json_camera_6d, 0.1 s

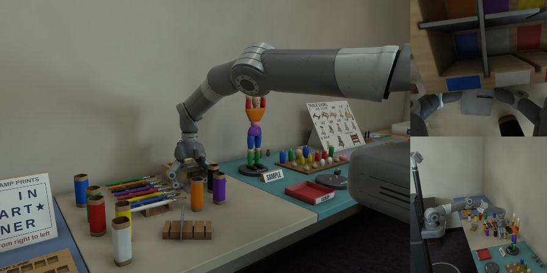R -57 185 1082, -1 98 19, 90 -8 42, 49, tips 0 -37 159, 30 120 161, 0 35 161, -30 125 157. Base. Camera 403, 0 -98 -20
{"arm": {"position": [-0.057, 0.185, 1.082], "rotation": [-0.429, -0.176, 0.886, 0.903, -0.075, 0.423], "gripper": 0.049, "thumb": [0.000, -0.037, 0.159], "index": [0.030, 0.120, 0.161], "middle": [0.000, 0.035, 0.161], "ring": [-0.030, 0.125, 0.157]}, "base": [0.000, 0.000, 0.000]}

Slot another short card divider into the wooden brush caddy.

{"arm": {"position": [-0.057, 0.187, 1.082], "rotation": [-0.429, -0.177, 0.886, 0.903, -0.075, 0.423], "gripper": 0.050, "thumb": [0.000, -0.037, 0.159], "index": [0.030, 0.125, 0.157], "middle": [0.000, 0.035, 0.161], "ring": [-0.030, 0.124, 0.157]}, "base": [0.000, 0.000, -0.001]}
